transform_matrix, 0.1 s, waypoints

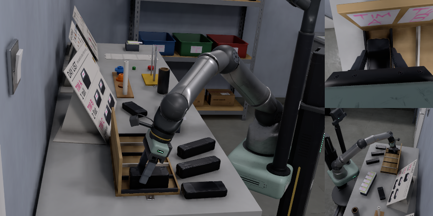R 217 670 852, 26 22 -94, 65 -76 0, 58. Base. Camera -316 1559 1472, 44 -82 -37, -86 -50 8
matrix: 0.715 0.648 0.262 0.217 0.609 -0.761 0.223 0.670 0.344 0.000 -0.939 0.852; gripper: 0.058
base: 0.000 0.000 0.000

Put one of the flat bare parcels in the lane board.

matrix: 0.720 0.642 0.262 0.215 0.603 -0.767 0.221 0.668 0.343 -0.001 -0.939 0.857
